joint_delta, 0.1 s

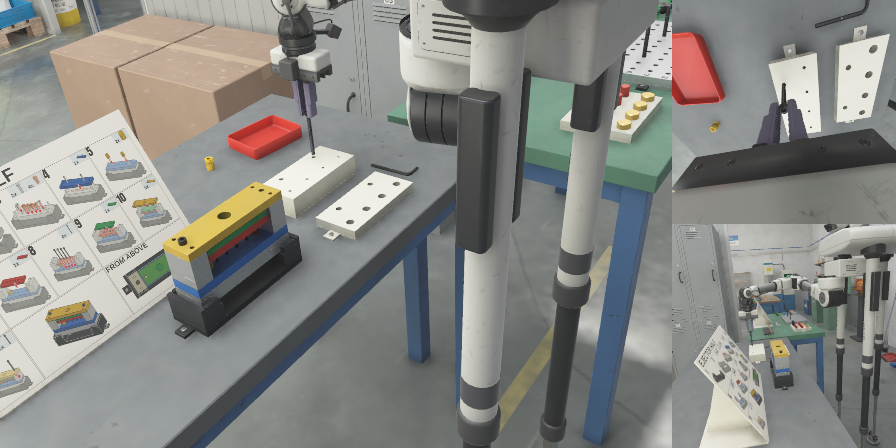R joints 78 103 -93 108 -78 83 -62, 678 -195 150, 0 0 -100, -100 -1 0, 12. Torso joints 669. Base. Camera -157 702 698, 55 -62 -56, -79 -61 -10

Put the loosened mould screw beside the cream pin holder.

R500497495503495496503488 B500500500
